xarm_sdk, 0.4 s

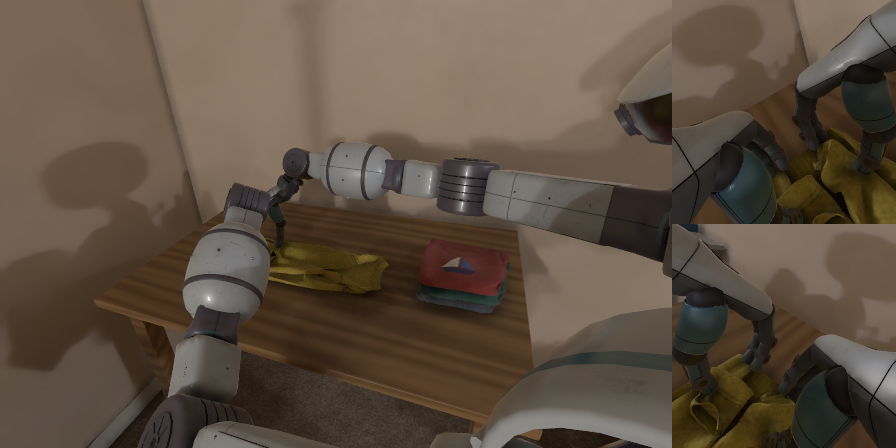R 1013 67 30, -14 13 -98, 67 75 0, 52, tips 22 21 154, 30 94 155, 6 94 154. L 962 144 31, 8 -17 -98, -93 -38 -1, 52, tips 21 -22 153, 30 -94 154, 6 -94 154. Base. Camera 156 362 551, 74 -47 -48, -56 -83 -5
right.set_servo_cartesian([1013.3, 67.0, 30.3, 179.8, -11.2, 138.3])
right.set_gripper_position(374)
right.move_thumb(21.6, 21.2, 153.6)
right.move_index(29.7, 94.1, 154.6)
right.move_middle(5.9, 93.9, 154.5)
left.set_servo_cartesian([961.5, 144.1, 30.9, -179.2, -10.9, -68.0])
left.set_gripper_position(370)
left.move_thumb(21.1, -22.0, 153.0)
left.move_index(29.8, -94.3, 154.5)
left.move_middle(5.9, -94.0, 154.2)
base.move(0.0, 0.0, 0.0)

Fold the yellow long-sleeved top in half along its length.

right.set_servo_cartesian([1013.3, 67.0, 27.0, 179.8, -11.2, 138.3])
right.set_gripper_position(369)
right.move_thumb(21.5, 22.2, 152.6)
right.move_index(29.7, 94.3, 154.6)
right.move_middle(5.9, 94.1, 154.5)
left.set_servo_cartesian([961.9, 144.3, 27.7, -179.0, -10.9, -68.0])
left.set_gripper_position(371)
left.move_thumb(21.3, -21.8, 153.0)
left.move_index(29.8, -94.6, 154.5)
left.move_middle(5.7, -93.3, 154.3)
base.move(-0.1, 0.2, 0.0)
